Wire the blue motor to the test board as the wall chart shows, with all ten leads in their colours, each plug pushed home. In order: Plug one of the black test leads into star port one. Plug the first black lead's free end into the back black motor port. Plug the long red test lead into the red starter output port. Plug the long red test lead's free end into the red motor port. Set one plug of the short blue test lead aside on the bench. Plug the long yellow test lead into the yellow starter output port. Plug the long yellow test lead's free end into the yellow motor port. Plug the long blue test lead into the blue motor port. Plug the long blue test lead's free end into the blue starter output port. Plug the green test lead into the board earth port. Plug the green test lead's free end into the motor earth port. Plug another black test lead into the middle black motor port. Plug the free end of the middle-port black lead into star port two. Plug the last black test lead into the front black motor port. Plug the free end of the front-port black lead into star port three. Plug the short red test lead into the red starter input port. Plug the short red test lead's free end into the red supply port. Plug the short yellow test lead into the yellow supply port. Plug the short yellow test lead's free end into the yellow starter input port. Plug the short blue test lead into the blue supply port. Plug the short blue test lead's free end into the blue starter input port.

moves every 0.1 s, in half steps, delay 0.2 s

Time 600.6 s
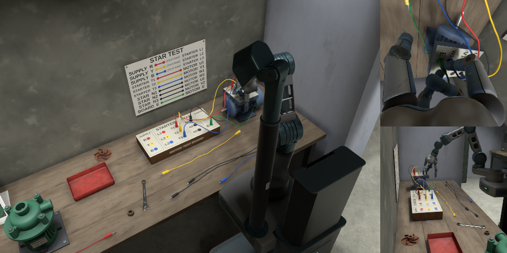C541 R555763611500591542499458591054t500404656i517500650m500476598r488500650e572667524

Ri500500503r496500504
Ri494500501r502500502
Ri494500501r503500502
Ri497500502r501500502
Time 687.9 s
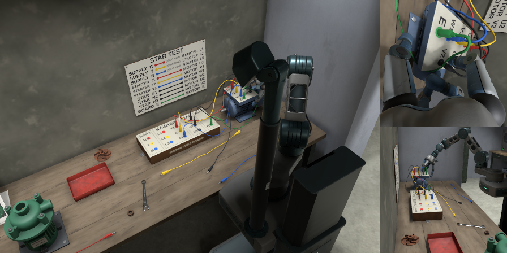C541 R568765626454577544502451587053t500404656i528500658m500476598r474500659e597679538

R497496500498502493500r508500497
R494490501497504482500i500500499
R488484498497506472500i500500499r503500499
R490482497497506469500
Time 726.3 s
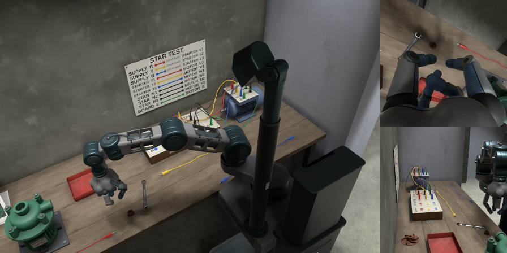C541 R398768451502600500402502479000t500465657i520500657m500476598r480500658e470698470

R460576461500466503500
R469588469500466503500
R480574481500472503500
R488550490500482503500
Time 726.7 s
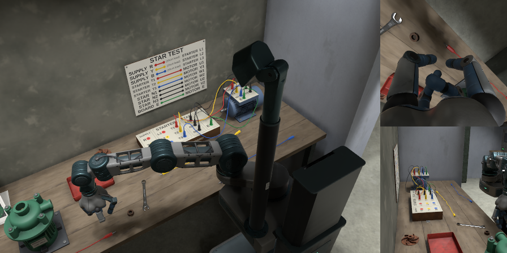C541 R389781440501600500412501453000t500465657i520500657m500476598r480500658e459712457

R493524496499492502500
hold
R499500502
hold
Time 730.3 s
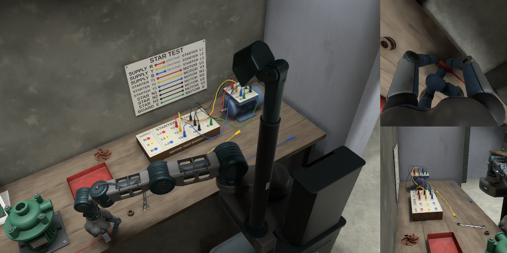C541 R391804433506600504414507449000t500465658i520500659m500476598r495500651e456729445

hold
R501504498
R501492498
R501474498
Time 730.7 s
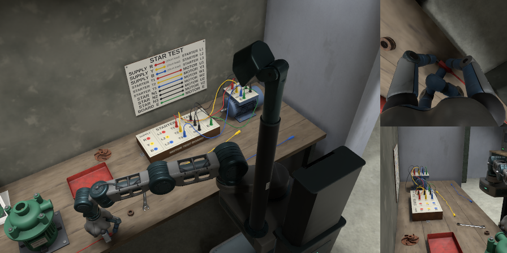C541 R391804433506600504414507449000t500465657i520500658m500476598r495500651e456729445

R500460503t500501500i494500498
R500456503i489500496
R500472503t500502500i486500495
R500488500i484500493r510500492
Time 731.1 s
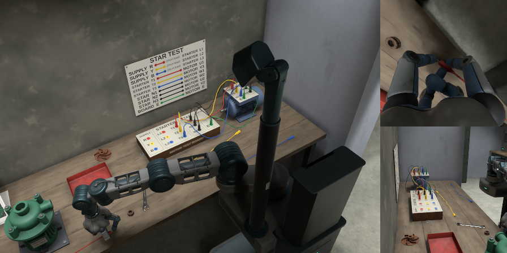C541 R391798433506600504414507449000t500465657i522500660m500476598r497500650e457726445

R502498501r511500492
Rt500500501
hold
hold
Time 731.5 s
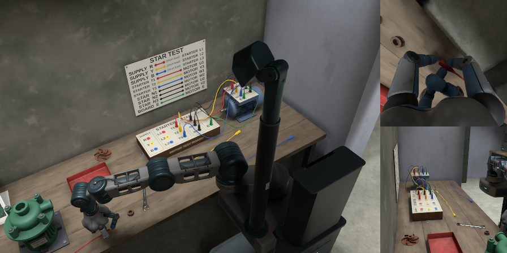C541 R391796433506600504414508449000t500466658i522500660m500476598r498500649e457724445

Rt500507499r507500496
Rt500510503r514500489
Rt500508503
Rt500502503
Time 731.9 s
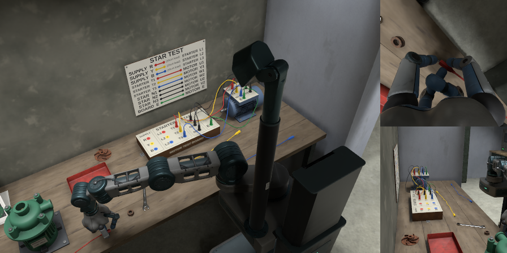C541 R391796433506600504414508449000t500469658i522500660m500476598r498500649e457723445

Rt500498501i483501492r512501490
Ri483501492r511501491
Rt500498501i483502492r511501492
hold
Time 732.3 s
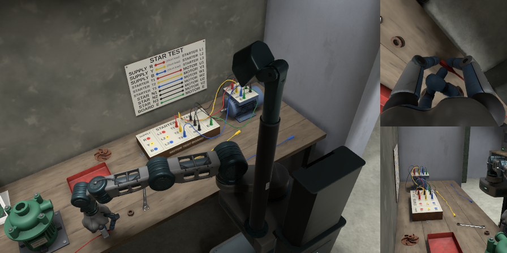C541 R391796433506600504414508449000t500473662i523500660m500476598r500500648e457723445

hold
hold
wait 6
R507492504e506494518
R518484507e513484534
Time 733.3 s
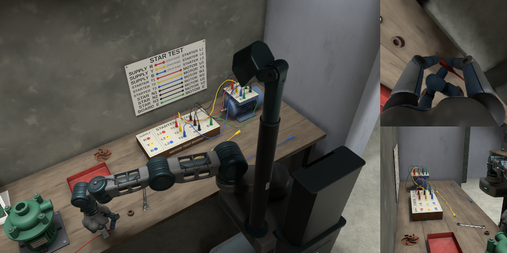C541 R391796433506600504414508449000t500471663i523500660m500476598r500500648e457723445

R531476516
R541470519
R550468524
R559470529
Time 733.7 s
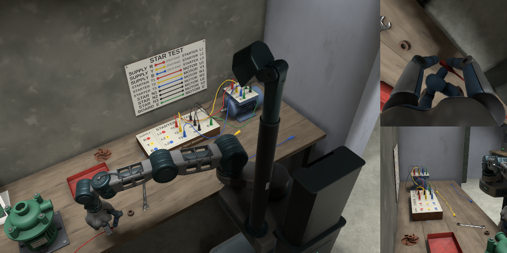C541 R395792435506600505414507449000t500471663i523500660m500476598r500500648e459720451

R570476535
R579482540
R582486545
R584488546
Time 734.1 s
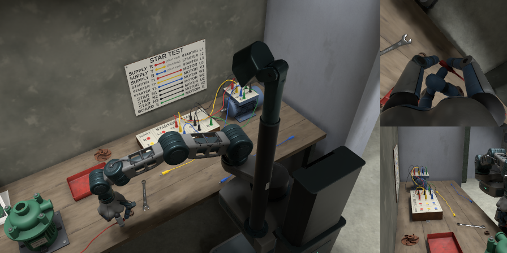C541 R409787441505600505414507449000t500471663i523500660m500476598r500500648e469708462

R584490546e567458548
R584490546e571464546
R584488546
R585488545
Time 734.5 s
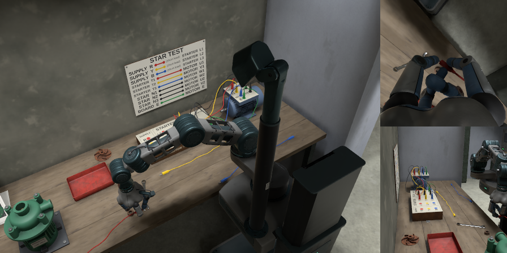C541 R426784451505600504414507449000t500471663i523500660m500476598r500500648e484697473

R585490545
R584490546
R581488547
R581490547
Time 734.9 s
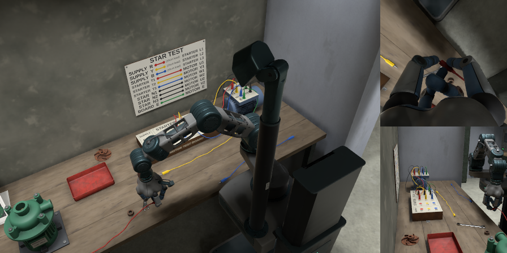C541 R444782461505600504414507449000t500471663i523500660m500476598r500500648e500689481

R582490548
R582490548
R582490548
R582492548
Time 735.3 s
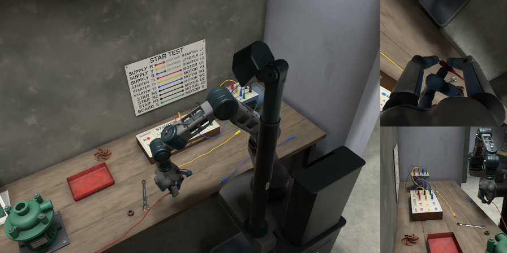C541 R462780471505600504414507449000t500471663i523500660m500476598r500500648e516680487

R582492548
R581490547e576478519
R581490547
R582490548
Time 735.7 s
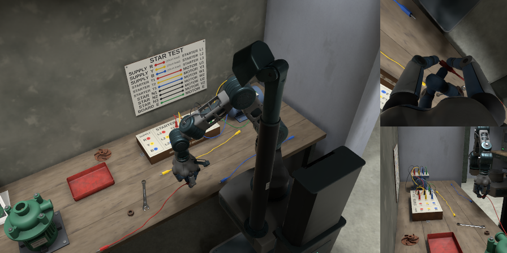C541 R480778481505600504414507449000t500471663i523500660m500476598r500500648e531673493

R581492550
R582492548
R581492547
R581490547
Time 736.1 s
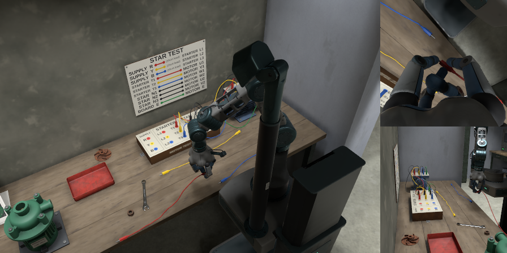C541 R497776491506600504414507449000t500471663i523500660m500476598r500500648e548668496

R580490548
R582492548
R582492548
R582492548
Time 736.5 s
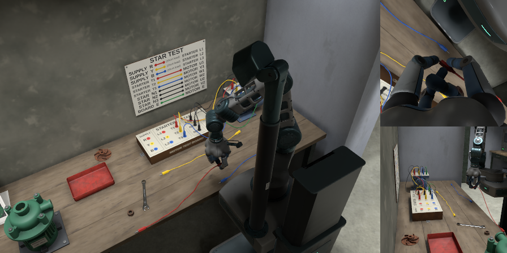C541 R515774501506600504414507449000t500471663i523500660m500476598r500500648e565664498

R582492548
R582492548e565498469
R581490547e556500458
R579490543e546500460
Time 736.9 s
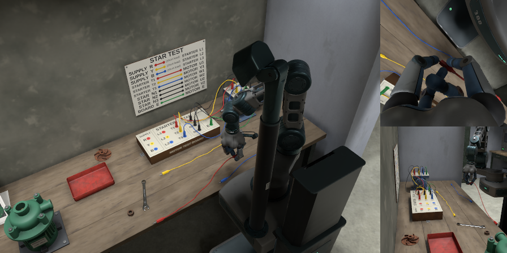C541 R532773511506600504414507449000t500471663i523500660m500476598r500500648e581662497

R559494536e533500470
R539496525e518500479
R521498512
hold
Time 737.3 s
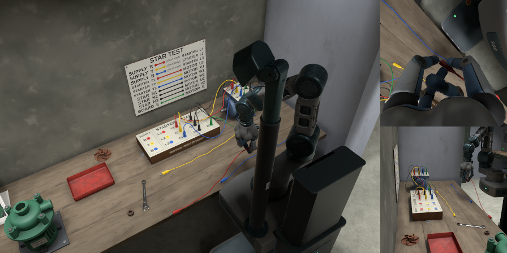C541 R547771520506600504414507449000t500471663i523500660m500476598r500500648e592662488

R499500502
hold
hold
hold
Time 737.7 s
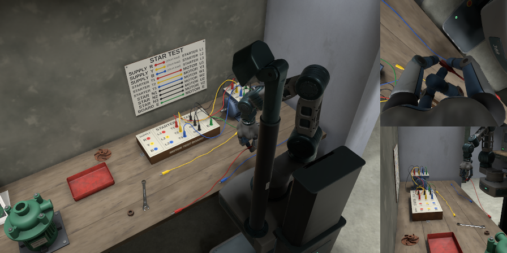C541 R549771521506600504414507449000t500471663i523500660m500476598r500500648e593662487

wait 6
R495498512
R489494525
R482492540
R480492549
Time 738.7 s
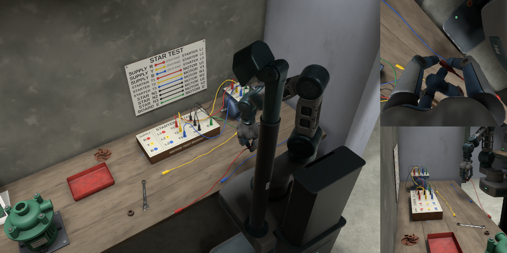C541 R548771522506600504414508449000t500471663i523500660m500476598r500500648e592662488

R478490555
R479490556
R483492558
R485494558
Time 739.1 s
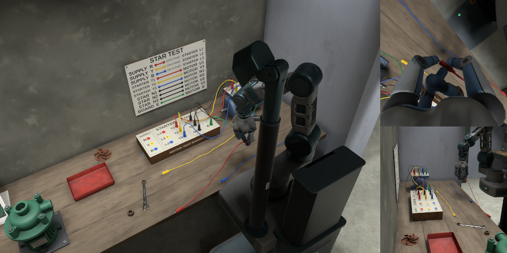C541 R544769531506600504414507449000t500471663i523500660m500476598r500500648e587663493

R488496558
R491496560
R494498560
R497498560
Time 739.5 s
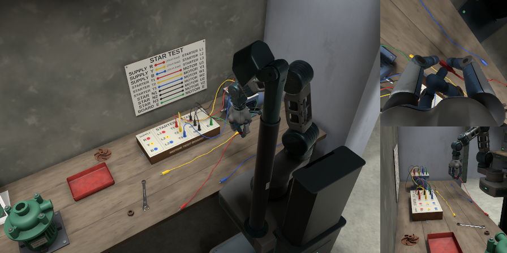C541 R541768544506600504414507449000t500471663i523500660m500476598r500500648e581664500

R497500560
R498500558
R498500546
R500500528
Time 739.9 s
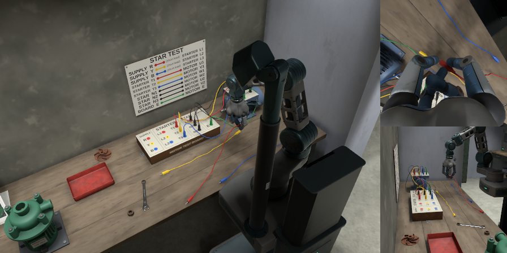C541 R540767557506600503414507449000t500471663i523500660m500476598r500500648e576666507

R500500513
hold
hold
R500498500
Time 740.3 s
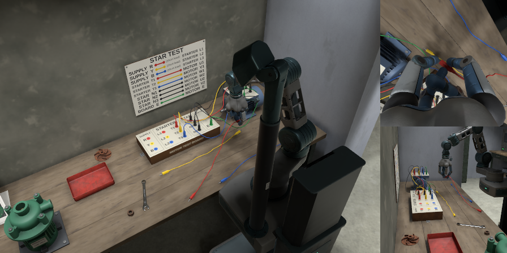C541 R540767564506600504414507449000t500471663i523500660m500476598r500500648e574667511

hold
hold
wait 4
R492510491
R484520479
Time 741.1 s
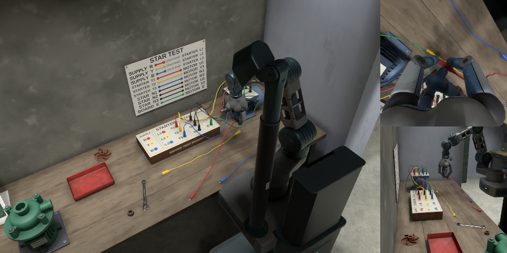C541 R540767564506600504414508449000t500471663i523500660m500476598r500500648e574667511

R474532468
R468540460e483510499
R465544455e477510499
R466546453e477508496
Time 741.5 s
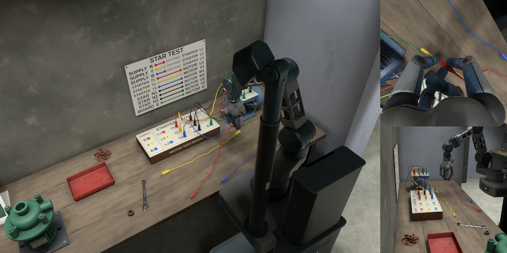C541 R536772559506600504414508449000t500471663i523500660m500476598r500500648e572667511

R465546455e472510500
R465546455e469512500
R465544455
R468542457
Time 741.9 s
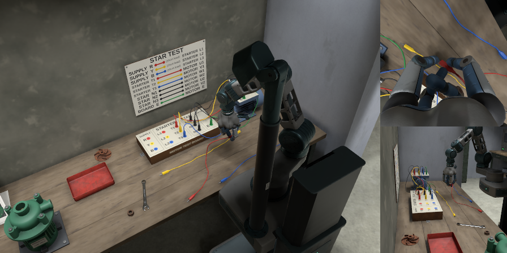C541 R528782549507600504414508449000t500471663i523500660m500476598r500500648e567670511

R476532467
R485520477
R492510488
hold
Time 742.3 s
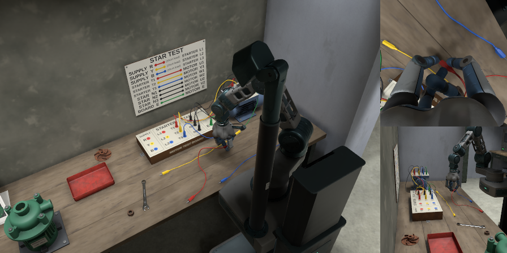C541 R522790541507600504414508449000t500471663i523500660m500476598r500500648e559672511

hold
hold
hold
Rt500515492
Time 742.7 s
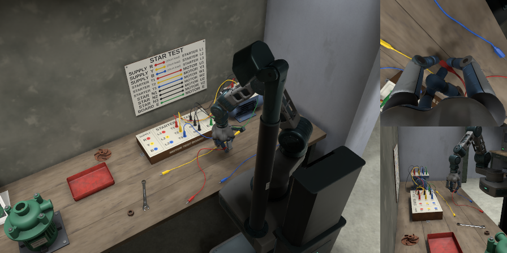C541 R522791540506600504414508449000t500471663i523500660m500476598r500500648e558673511

Rt500518491
Rt500520489
Rt500518489r509500494
Rt500506496r507500495
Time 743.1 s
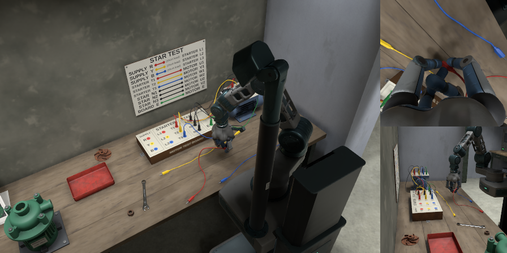C541 R522791540506600504414508449000t500485656i523500660m500476598r501500647e558673511

Rt500499501r509500494
Rt500497502
Rt500497502
Rt500497502
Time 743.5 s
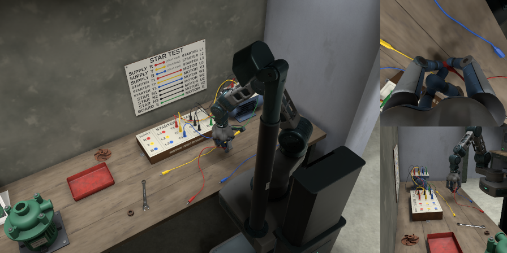C541 R522791540506600504414508449000t500485655i523500660m500476598r502500646e558673511

hold
hold
R493488505502506501500
R485476511505514504500
R480460517508524506500
